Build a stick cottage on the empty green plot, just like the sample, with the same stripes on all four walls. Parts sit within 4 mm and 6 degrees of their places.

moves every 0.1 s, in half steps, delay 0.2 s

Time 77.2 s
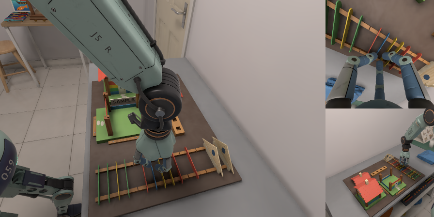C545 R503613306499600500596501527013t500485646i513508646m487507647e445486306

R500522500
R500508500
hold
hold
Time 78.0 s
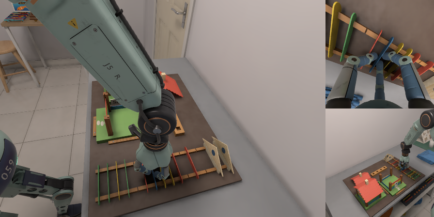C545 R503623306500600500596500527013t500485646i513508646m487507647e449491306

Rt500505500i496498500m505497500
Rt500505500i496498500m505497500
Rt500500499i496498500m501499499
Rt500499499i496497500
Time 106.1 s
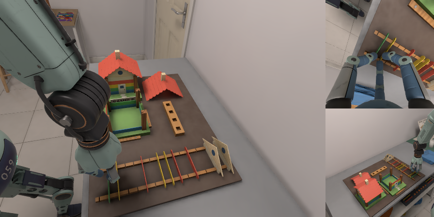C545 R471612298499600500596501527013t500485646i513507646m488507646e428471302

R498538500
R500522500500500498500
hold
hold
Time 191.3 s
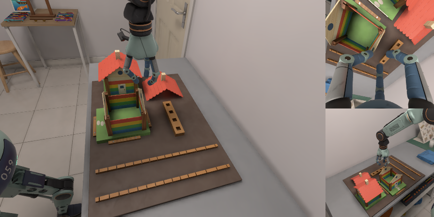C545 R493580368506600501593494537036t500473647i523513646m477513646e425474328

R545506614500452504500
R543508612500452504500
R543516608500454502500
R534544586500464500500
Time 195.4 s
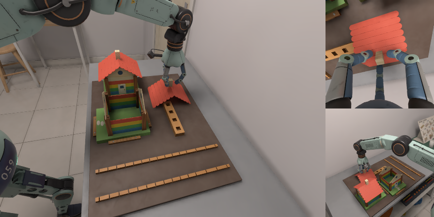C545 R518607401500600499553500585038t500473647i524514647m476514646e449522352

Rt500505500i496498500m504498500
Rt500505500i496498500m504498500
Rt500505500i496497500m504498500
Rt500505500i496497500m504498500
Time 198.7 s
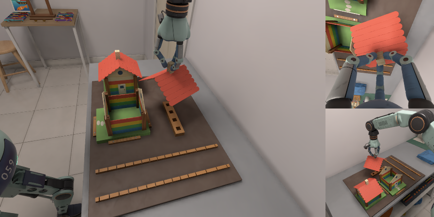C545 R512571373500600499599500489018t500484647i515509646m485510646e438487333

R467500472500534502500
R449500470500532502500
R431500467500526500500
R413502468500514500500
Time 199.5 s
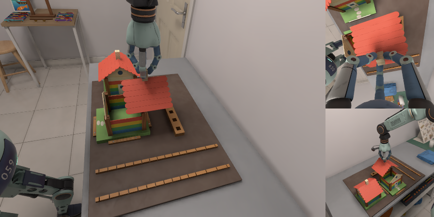C545 R489572361500600500587500451018t500484647i515509646m485509646e421470323

R470530491
R490522498
hold
hold
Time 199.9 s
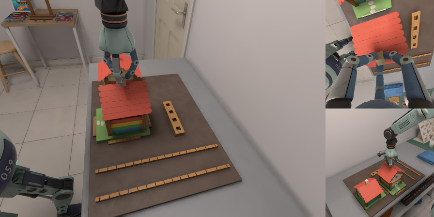C545 R475576357500600500587500452018t500484647i515509646m485509646e412464320

hold
R500510500500502500500
R498518502502502502500
R498518502502502502500
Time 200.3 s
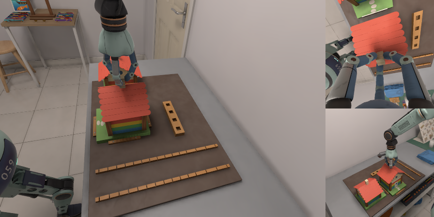C545 R474577357500600500587500451018t500484647i515509646m485509646e413465320

R500516500
R500516500
R500514500
hold
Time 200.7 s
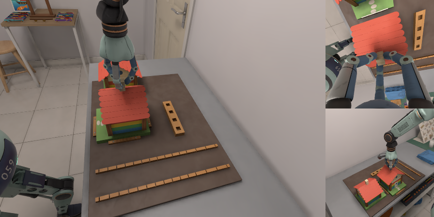C545 R474581357499600500587501450018t500484647i515509646m485509646e415466321

hold
hold
Rt500502499i497498499m502498499
Rt500501500i499500500m501500500
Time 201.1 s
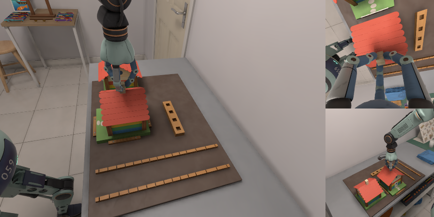C545 R474582357499600500587501450018t500484647i515509646m485509646e415466321

Rt500498500i502501500m498501500
Rt500496500i504502500m496502500
Rt500488500i510505500m490505500
Rt500487500i510506500m490505500
Rt500491500m493504500
Ri503502500
hold
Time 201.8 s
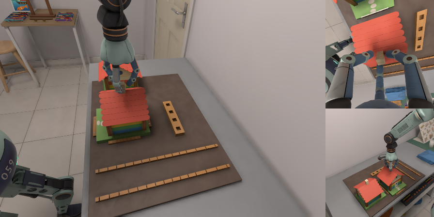C545 R474582357499600500587501450037t500473647i523513647m477513646e415466321

hold
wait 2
R500476500t500488500i510506500m490506500
R500450498t500482500i515509500m485509500
R498432492i514508500
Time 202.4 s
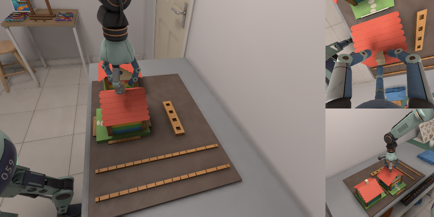C545 R474580357499600500587501450049t500467647i528516647m472516646e414466321

R497426480
R496428458500500500500
R495436442
R494452448
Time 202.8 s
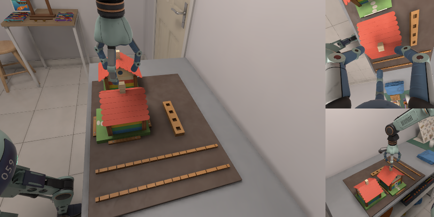C545 R473567354499600501587501450078t500452647i541524647m460524646e409462317

R496468464
R499484482
hold
hold
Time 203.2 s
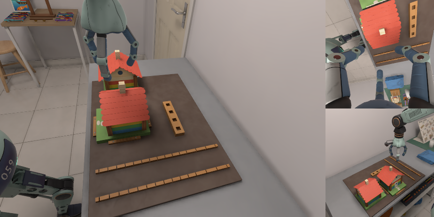C545 R473557344499600501587501450079t500452647i541524647m459524646e401459311

R500502500
hold
hold
hold
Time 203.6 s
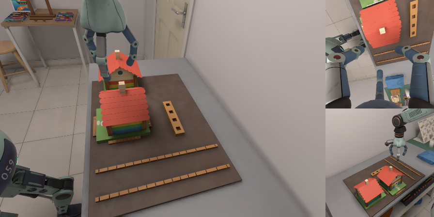C545 R472557344499600501587501450079t500452647i541524647m459524646e401459311

hold
hold
hold
hold
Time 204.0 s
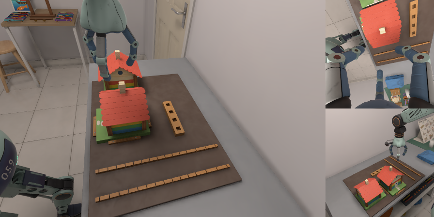C545 R473557344499600501587501450079t500452647i541524647m459524646e401459311

hold
hold
hold
hold
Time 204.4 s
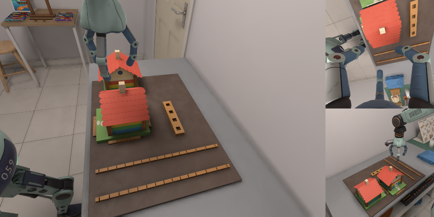C545 R472557344499600501587501450079t500452647i541524647m459524646e401459311

done
